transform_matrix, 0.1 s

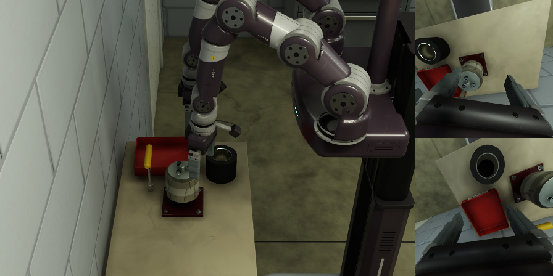R 431 -174 194, 1 1 -100, 17 98 1, 94. L 403 80 221, 3 -4 -100, 37 93 -3, 94. Base. Camera 386 1449 1367, 0 -79 -61, -100 0 0
right matrix: -0.985 0.173 0.011 0.431 0.173 0.985 0.008 -0.174 -0.010 0.010 -1.000 0.194; gripper: 0.094
left matrix: -0.930 0.367 0.031 0.403 0.366 0.930 -0.042 0.080 -0.044 -0.027 -0.999 0.221; gripper: 0.094
base: 0.000 0.000 0.000

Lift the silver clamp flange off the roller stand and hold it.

right matrix: -1.000 0.008 0.001 0.413 0.008 1.000 0.001 -0.189 -0.001 0.001 -1.000 0.194
left matrix: -0.951 0.310 0.023 0.432 0.309 0.951 -0.013 0.043 -0.026 -0.006 -1.000 0.202
